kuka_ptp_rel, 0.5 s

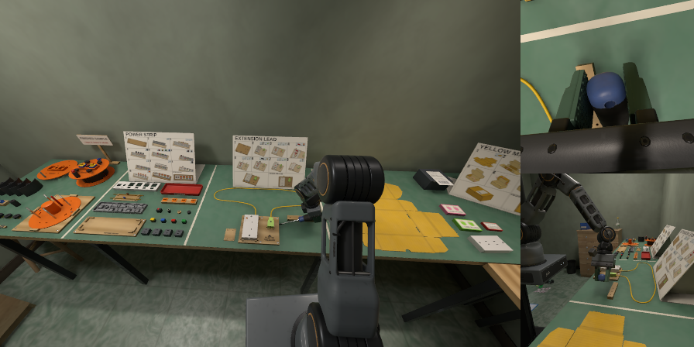R joints 6 34 111 -39 42 -59, 476 -123 86, -5 -42 -91, -99 12 0, 33. Torso joints 509. Base. Camera 24 162 745, 75 -4 -66, -6 -100 0

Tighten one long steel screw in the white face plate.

PTP_REL {A1 -0.22, A2 -2.72, A3 -0.22, A4 7.29, A5 0.69, A6 -6.16}
GRIP(30.6)
SET_base({forward 0.0, left 0.0, turn_left -0.04})
